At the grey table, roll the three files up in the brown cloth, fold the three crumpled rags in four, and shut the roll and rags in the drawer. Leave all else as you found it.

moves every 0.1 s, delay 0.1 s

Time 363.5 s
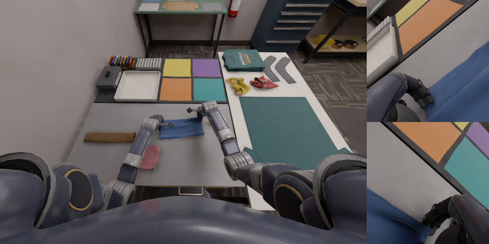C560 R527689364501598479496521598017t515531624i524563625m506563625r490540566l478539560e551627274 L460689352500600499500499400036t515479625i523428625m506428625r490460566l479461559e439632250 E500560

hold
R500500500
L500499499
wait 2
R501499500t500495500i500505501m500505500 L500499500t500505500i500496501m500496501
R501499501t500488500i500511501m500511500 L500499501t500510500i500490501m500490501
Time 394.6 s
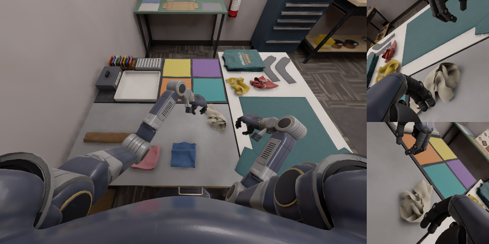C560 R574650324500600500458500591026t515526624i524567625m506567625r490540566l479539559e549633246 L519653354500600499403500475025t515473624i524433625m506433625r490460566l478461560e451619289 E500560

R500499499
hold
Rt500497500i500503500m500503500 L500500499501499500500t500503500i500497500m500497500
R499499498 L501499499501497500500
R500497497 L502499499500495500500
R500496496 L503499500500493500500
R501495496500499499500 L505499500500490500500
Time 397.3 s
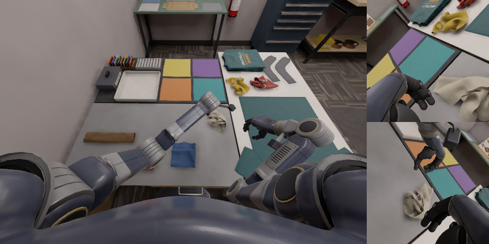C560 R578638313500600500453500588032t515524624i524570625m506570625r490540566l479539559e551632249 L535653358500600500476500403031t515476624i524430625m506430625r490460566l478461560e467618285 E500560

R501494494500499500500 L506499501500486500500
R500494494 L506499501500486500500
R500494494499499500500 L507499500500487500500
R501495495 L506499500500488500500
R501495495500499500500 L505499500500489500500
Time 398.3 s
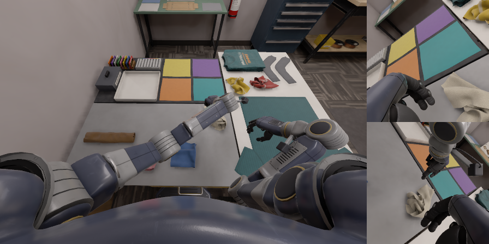C560 R579633309500600500451500587032t515524624i524570625m506570625r490540566l479539559e553632251 L541653359500600500517500401031t515476624i524430625m506430625r490460566l478461560e480609288 E500560

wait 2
R499501498 L499501499
R499507498e502507498 L499506499e501507500
R499514499e503516499 L499514498e501515500
R499521499e501520499 L499521498e501520500
R499525500e497521497 L499525500e501520500
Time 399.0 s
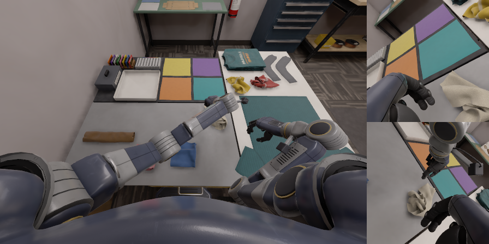C560 R579633309500600500451500587032t515524624i524570625m506570625r490540566l479539559e553632251 L541654359500600500517500401031t515476624i524430625m506430625r490460566l478461560e480609288 E500560

R499523499e498520498 L499523500e501520500
R499520499e500520500 L499520499e500519500
R499518499e501520501 L499518498e500519501
R499518499e501520501 L499518499e500519501
R499518499e501520501 L499518499e501519501
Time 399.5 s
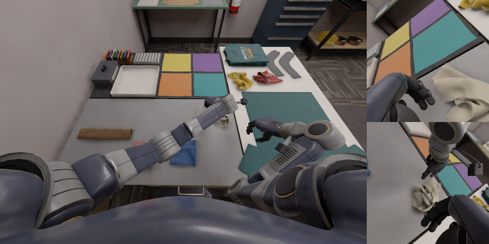C560 R579635309500600500451500587032t515524624i524570625m506570625r490540566l479539559e552632250 L541655359500600500517500401031t515476624i524430625m506430625r490460566l478461560e480609288 E500560

R499518499e501520501 L499518499e501519501
R499514499e503520503 L499514499e501519501
R499507499e504514504 L499507499e501513501
hold
hold
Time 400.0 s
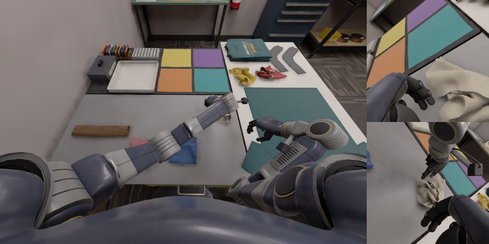C560 R579633309500600500451500587032t515524624i524570625m506570625r490540566l479539559e553632251 L541653359500600500516500401031t515476624i524430625m506430625r490460566l478461560e480609288 E500560

hold
hold
hold
L500503499
L500506499
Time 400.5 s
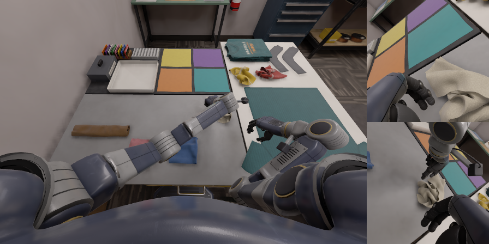C560 R579633309500600500451500587032t515524624i524570625m506570625r490540566l479539559e553632251 L541653359500600500517500401031t515476624i524430625m506430625r490460566l478461560e480609288 E500560

L500508498
L500511498
L500512498
L500511498
L500510498
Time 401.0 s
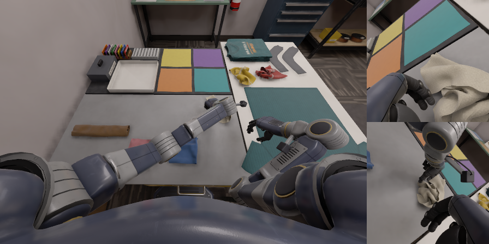C560 R579633309500600500451500587032t515524624i524570625m506570625r490540566l479539559e553632251 L542659358500600500517500401031t515476624i524430625m506430625r490460566l478461560e480609287 E500560

L499509499
L499507499
L500506499
L499505499
L499503499
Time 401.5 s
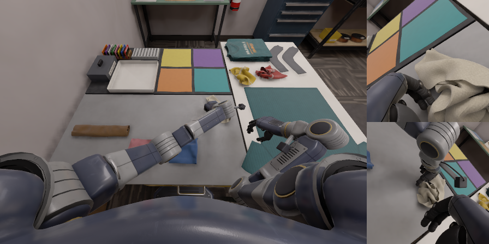C560 R579633309500600500451500587032t515524624i524570625m506570625r490540566l479539559e553632251 L542664358500600500517500401031t515476624i524430625m506430625r490460566l478461560e481609287 E500560

hold
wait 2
L499500500
L499501500
L499501499
L499501499
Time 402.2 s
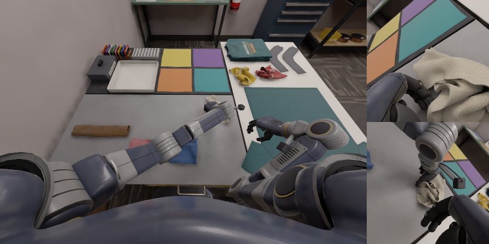C560 R579633309500600500451500587032t515524624i524570625m506570625r490540566l479539559e553632251 L542665358500600500516500401031t515476624i524431625m506430625r490460566l478461560e481609287 E500560

L499502499
L499502499500499500500
Li500499501m500500501
L499502498500500500500
Li500498501
hold
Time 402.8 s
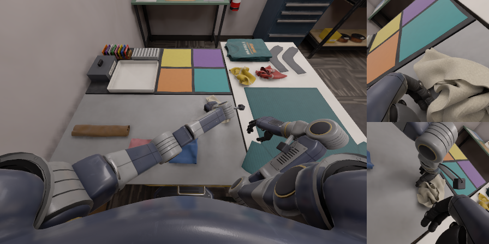C560 R579633309500600500451500587032t515524624i524570625m506570625r490540566l479539559e554632251 L542665358500600501517501401031t515476624i523431625m506430625r490460566l478461560e481609287 E500560

Li501498500
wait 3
Lt500496500i500504500m500505500
hold
Lt500496500i500505500m500505500
Lt500497500i500505500m500505500
Lt500497500i500505500m500505500
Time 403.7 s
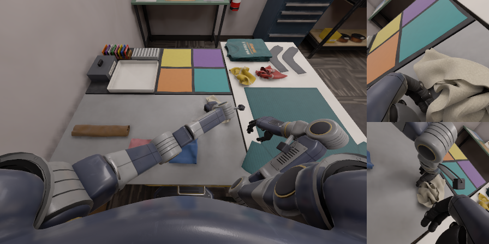C560 R579633309500600500451500587032t515524624i524570625m506570625r490540566l479539559e554632251 L542665358500600501517501401023t515473624i524434625m506435625r490460566l478461560e481609287 E500560

Lt500497500i500505500m500505500
Lt500496500i500505500m500505500
Lt500496500i500504500m500505500
Lt500496500i500505500m500505500
Lt500496500i500504500m500504500
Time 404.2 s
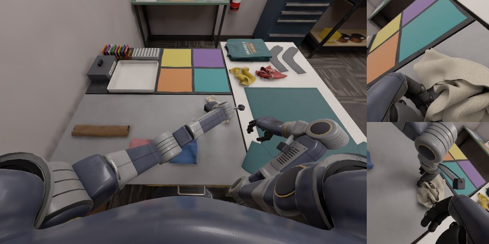C560 R579633309500600500451500587032t515524624i524570625m506570625r490540566l479539559e554632251 L542665358500600501517501401010t515468624i524442625m506444625r490460566l478461560e481609287 E500560

Lt500496500i500504500m500504500
L498503499t500495500i500505500m500505500
L498503499t500494500i500505500m500505500
Lt500493499i500505499m500505500
L498503499t500492499i499505499
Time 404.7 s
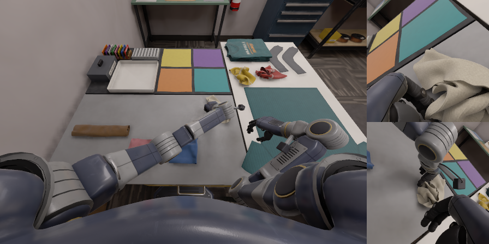C560 R579633309500600500451500587032t515524624i524570625m506570625r490540566l479539559e554632251 L543665359500600501517501401001t515465625i524449626m506450626r490460566l478461560e481609287 E500560

Lt500488497m500504498r500500499l501500499
L498503498t501479493i497508497m499508495r500500497l501500497
Lt502472489i496512495m498512493
Lr500500497l500500497
Lr500500497
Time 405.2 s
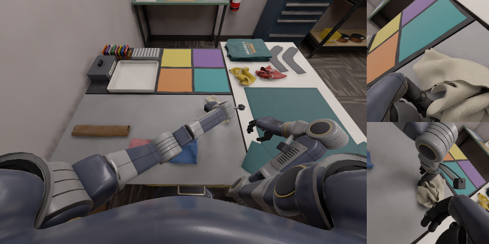C560 R579633309500600500451500587032t515524624i524570625m506570625r490540566l479539559e554632251 L542665358500600500517500401000t515464626i525451625m507451626r490460564l479461557e481609287 E500560

Lr500500497l501500498
Lt502473489r500500497l501499498
Lr500500497l500499498
Ll500500498
Lr500499498l500500498
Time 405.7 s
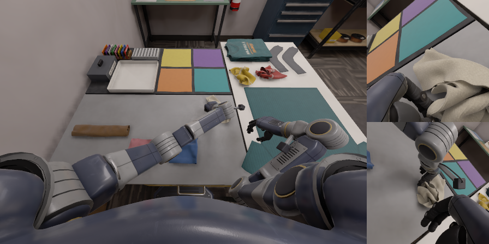C560 R579633309500600500451500587032t515524624i524570625m506570625r490540566l479539559e554632251 L542665358500600500517500401000t516463626i526452625m508451626r490460559l479460553e481609287 E500560

Ll500499498
hold
Lr499499499
Ll500499499
Lr500499499
Lr500498499
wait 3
L499500499
L498499499
L498497499
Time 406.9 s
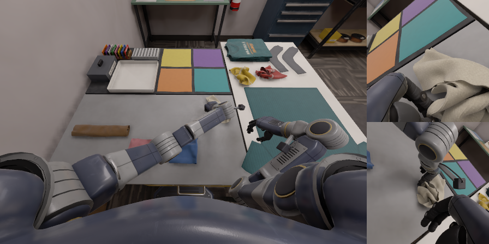C560 R579633309500600500451500587032t515524624i524570625m506570625r490540566l479539559e554632251 L542665358500600500517500401000t516463625i526452625m508451626r490457556l478458551e481609287 E500560

L497493499
L497490499
L498489499
L498489499
L498488500
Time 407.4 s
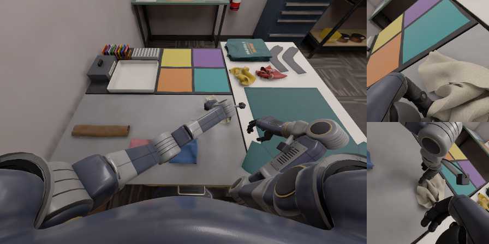C560 R579633309500600500451500587032t515524624i524570625m506570625r490540566l479539559e554632251 L542661358500600500517500401000t516463625i526452625m508451626r490457556l478458551e480610287 E500560

L497489500
L497488499
L495487499
L494486500
L493486500500499500500
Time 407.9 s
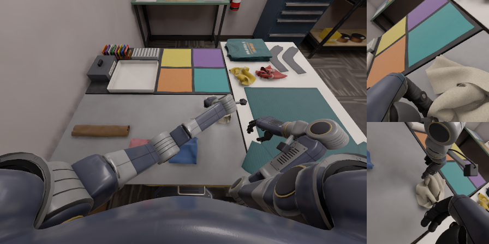C560 R579633309500600500451500587032t515524624i524570625m506570625r490540566l479539559e553632251 L540654358500600500517500401000t515463625i526452625m508451626r490457556l478458551e479611287 E500560

L492485500
L491484500
L491484500500499500500
L491485500
L491485500
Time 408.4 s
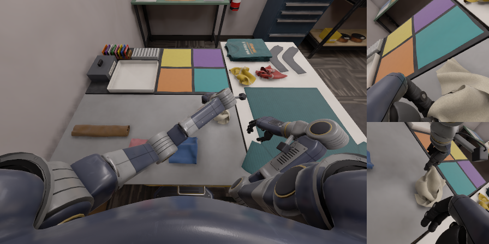C560 R579633309500600500451500587032t515524624i524570625m506570625r490540566l479539559e554632251 L536646359500600500519500402000t515463625i526452625m508451626r490457556l478458551e477611287 E500560

L491484500500499500500
L491484500
L491484501
L491484501
L490485500500499500500
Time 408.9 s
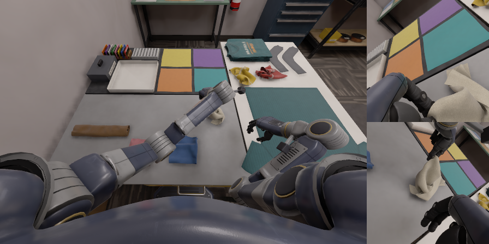C560 R579633309500600500451500587032t515524624i524570625m506570625r490540566l479539559e554632251 L531638360500600500520500402000t515463625i526452625m508451626r490457556l478458551e476611289 E500560

L489486500
L486488500500499500500
L484490500500499500500
L483491500500499500500
L482491500500499500500
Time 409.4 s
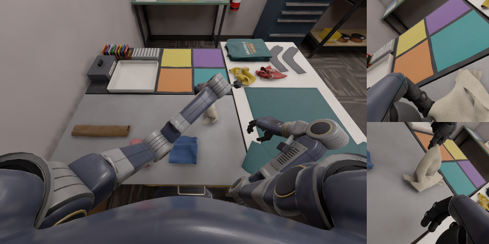C560 R579633309500600500451500587032t515524624i524570625m506570625r490540566l479539559e554632251 L524631360500600500521500402000t515463625i526452625m508451626r490457556l478458551e473612289 E500560

L481492500
L482492500500499500500
L482492500
L482491500500499500500
L482491500
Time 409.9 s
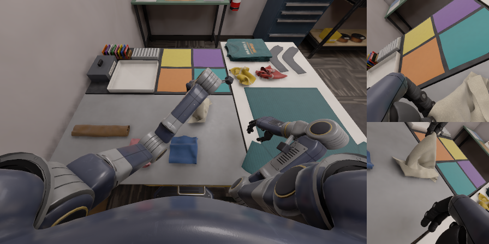C560 R579633309500600500451500587032t515524624i524570625m506570625r490540566l479539559e554632251 L515627361500600500523500403000t515463625i526452625m508451626r490457556l478458551e469614289 E500560

L481491501500499501500
L482492501
L482492500500499500500
L484493499
L486493500500499500500
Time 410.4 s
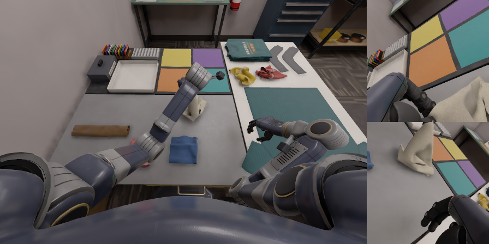C560 R579633309500600500451500587032t515524624i524570625m506570625r490540566l479539559e554632251 L505622361500600500525500403000t515463625i526452625m508451626r490457556l478458551e466615290 E500560

L490495500
L493497500
L496498499
hold
hold
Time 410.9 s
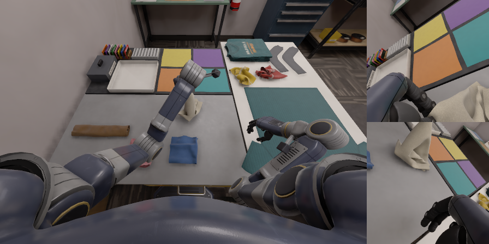C560 R579633309500600500451500587032t515524624i524570625m506570625r490540566l479539559e554632251 L501621362500600500525500403000t515463625i526452625m508451626r490457556l478458551e464616290 E500560

hold
hold
hold
hold
hold
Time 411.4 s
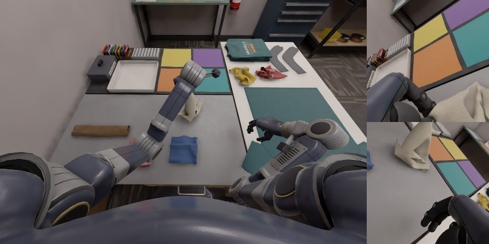C560 R579633309500600500451500587032t515524624i524570625m506570625r490540566l479539559e554632251 L501621362500600500525500403000t515463625i526452625m508451626r490457556l478458551e464616290 E500560

hold
hold
hold
hold
hold
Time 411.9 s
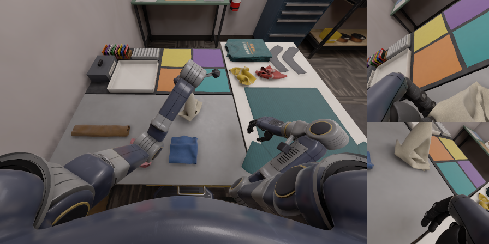C560 R579633309500600500451500587032t515524624i524570625m506570625r490540566l479539559e554632251 L501621362500600500525500403000t515463625i526452625m508451626r490457556l478458551e464616290 E500560

hold
R499495499e500495500 L499495499e499495501
R499487499e500487500 L499487499e499487501
R499480499e501481501 L499479499e500480501
R499475499e503479503 L499475499e501478502
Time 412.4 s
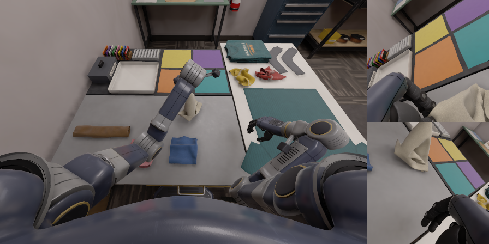C560 R579633309500600500451500587032t515524624i524570625m506570625r490540566l479539559e554633251 L501620362500600500525500403000t515463625i526452625m508451626r490457556l478458551e464617290 E500560

R499474499e504479504 L499474499e501478503
R500477499e502480502 L500478499e500479501
R500479499e500480501 L499480499e500480500
R499480499e500480500 L499480499e500480500
R499480499e500480499 L499480498e500480500
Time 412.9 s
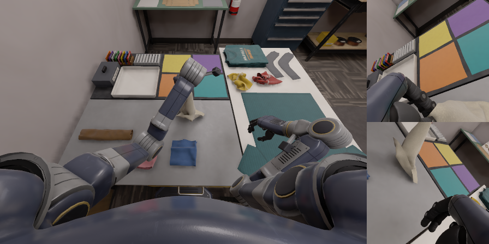C560 R579631309500600500451500587032t515524624i524570625m506570625r490540566l479539559e555633252 L501619362500600500525500403000t515463625i526452625m508451626r490457556l478458551e464616291 E500560

R499480499e500480500 L499480498e500480500
R499482499e498480499 L499482499e499481499
R499489499e496483496 L499488499e498485498
R499496499
hold
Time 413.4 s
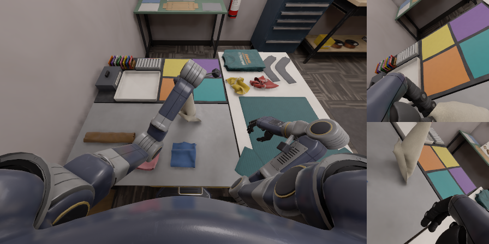C560 R579633309500600500451500587032t515524624i524570625m506570625r490540566l479539559e554633251 L501621362500600500525500403000t515463625i526452625m508451626r490457556l478458551e464616290 E500560

hold
hold
hold
hold
L499499499
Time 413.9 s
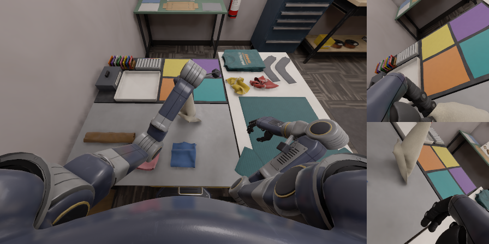C560 R579633309500600500451500587032t515524624i524570625m506570625r490540566l479539559e554632251 L501621362500600500525500403000t515463625i526452625m508451626r490457556l478458551e464616290 E500560

hold
hold
R499499499
hold
hold
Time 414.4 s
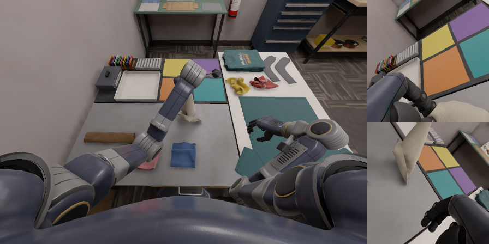C560 R579633309500600500451500587032t515524624i524570625m506570625r490540566l479539559e554632251 L501621362500600500525500403000t515463625i526452625m508451626r490457556l478458551e464616290 E500560

L498497499501500500500
L496495499502501500500
L494491498503502500500
L492487498504502500500
L490483498505503501500
